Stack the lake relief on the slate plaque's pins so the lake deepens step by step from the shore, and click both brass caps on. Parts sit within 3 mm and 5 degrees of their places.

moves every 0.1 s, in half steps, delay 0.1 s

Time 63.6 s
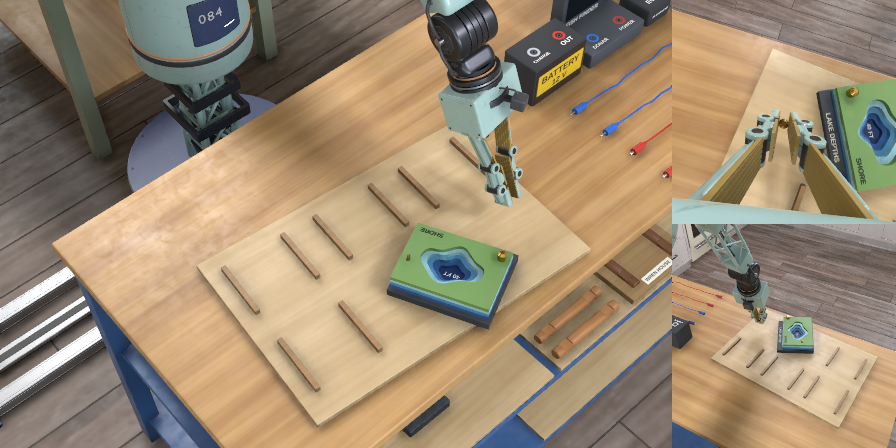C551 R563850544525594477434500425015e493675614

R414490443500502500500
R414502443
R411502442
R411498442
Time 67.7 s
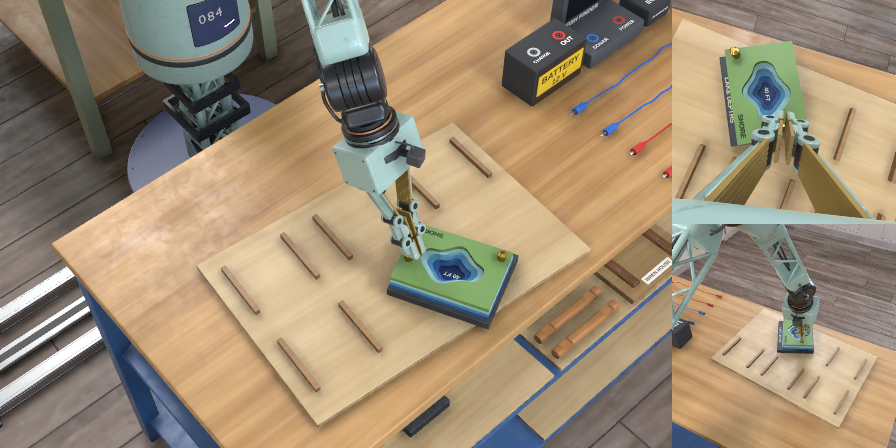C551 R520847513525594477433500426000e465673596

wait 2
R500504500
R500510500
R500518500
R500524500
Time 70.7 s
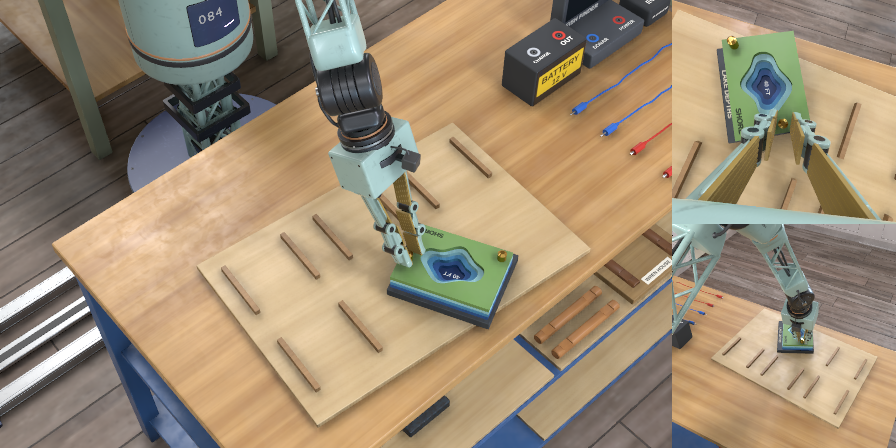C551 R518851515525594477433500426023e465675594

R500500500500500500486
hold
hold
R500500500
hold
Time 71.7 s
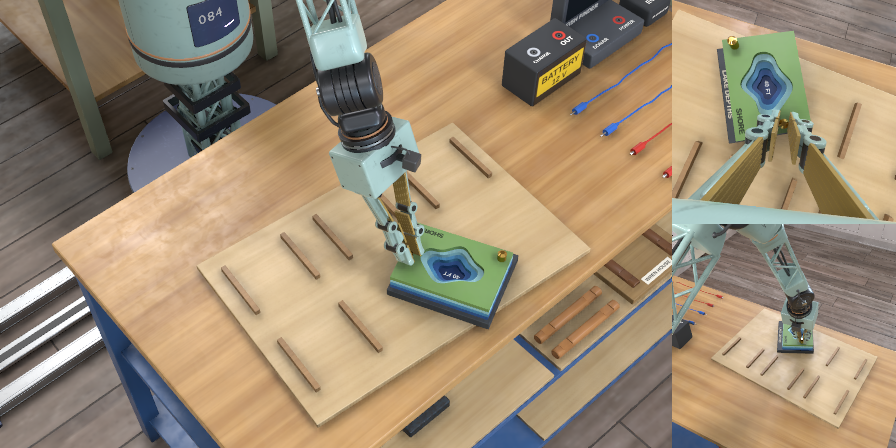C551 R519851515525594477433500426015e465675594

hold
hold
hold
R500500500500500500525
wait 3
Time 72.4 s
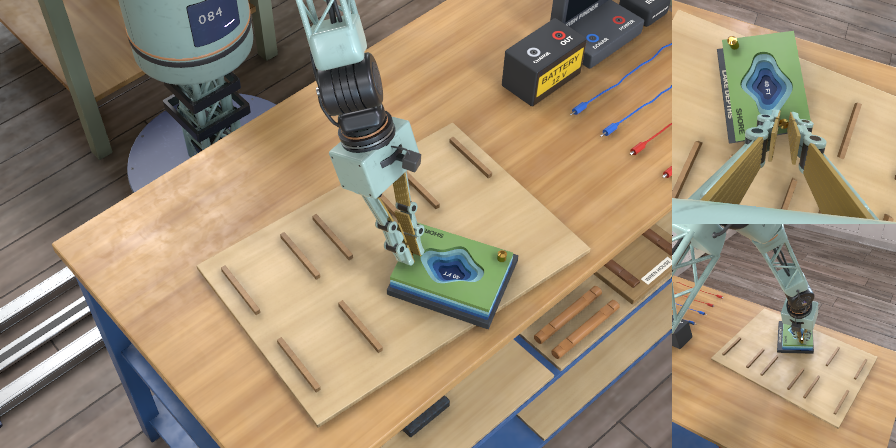C551 R519851515525594477433500426015e465675594

hold
hold
R500496500
R500486500
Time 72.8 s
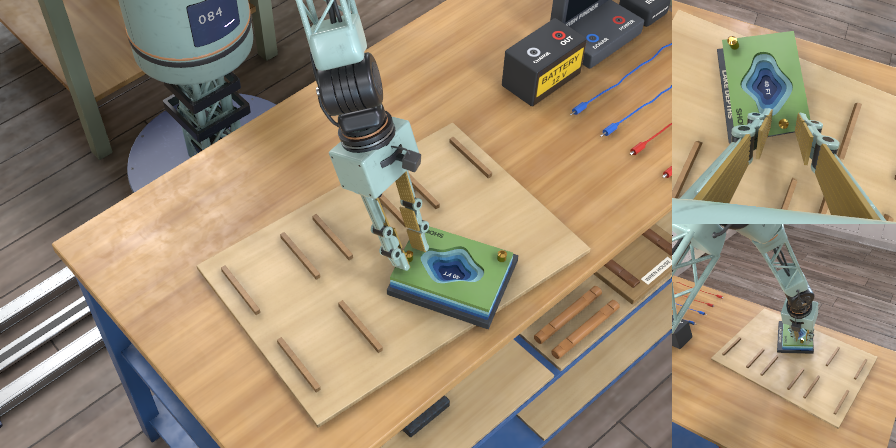C551 R519851515525594477433500426040e465675594

R500468500
R498444501
R494426509
R483414528
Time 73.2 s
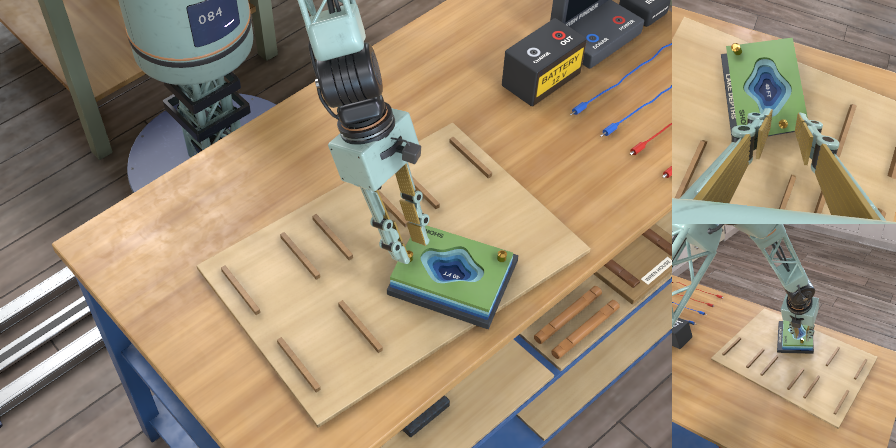C551 R519844515525594477433500426040e464670597

R472412546
R463414561
R463428561
R474454545
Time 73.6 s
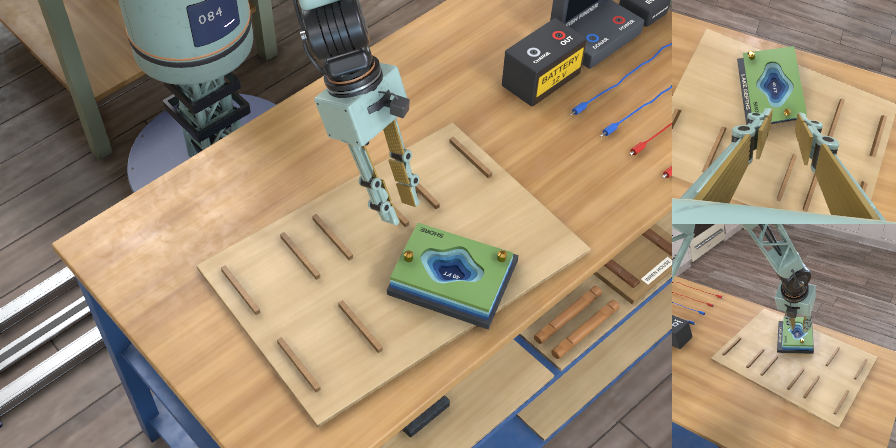C551 R513826524526594476433499426040e457655610

R487478522
R496494508
hold
hold
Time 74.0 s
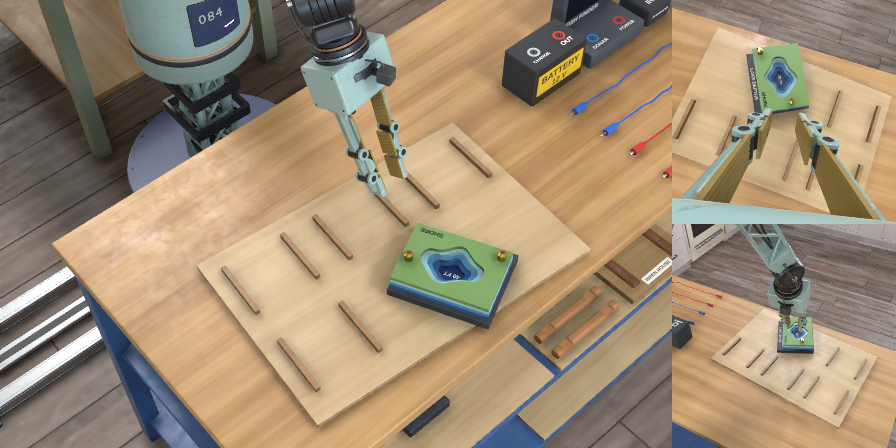C551 R510819530526594476433499426040e453649617

hold
hold
hold
hold
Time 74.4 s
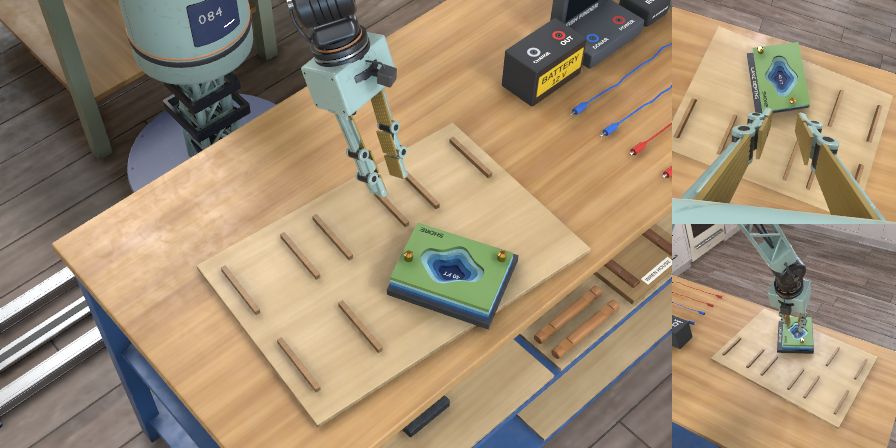C551 R510819530525594477433500426040e453649616

hold
hold
hold
hold
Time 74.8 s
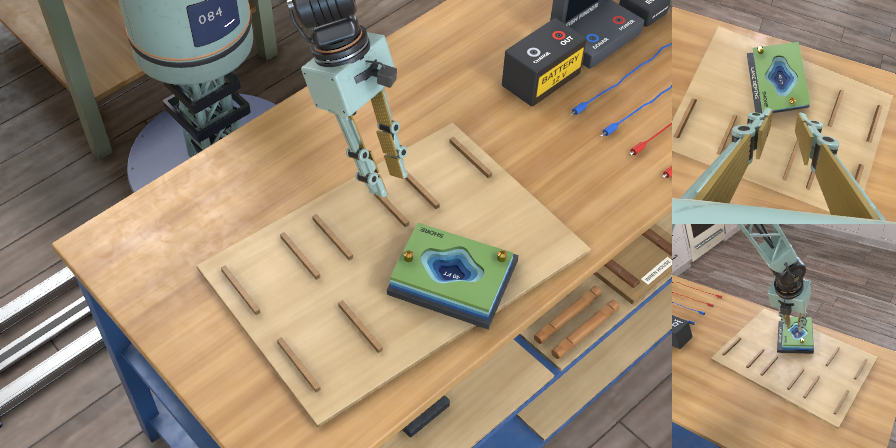C551 R510819530525594477433500426040e453649616

hold
hold
hold
hold
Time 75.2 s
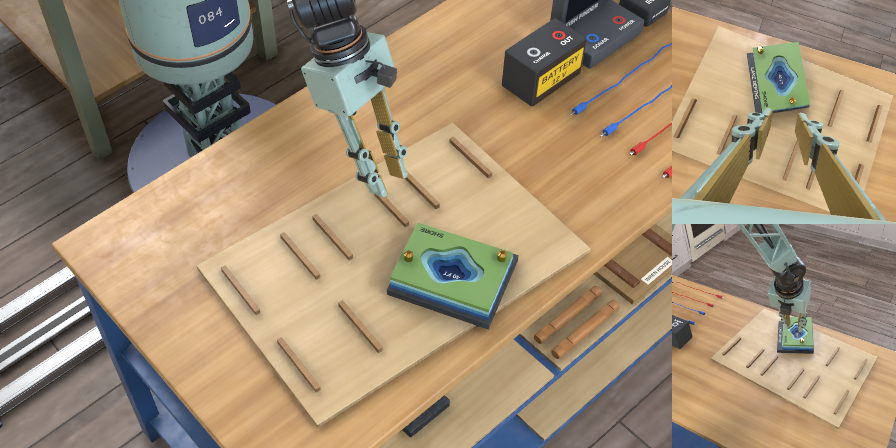C551 R510819530525594477433500426040e453649616

done
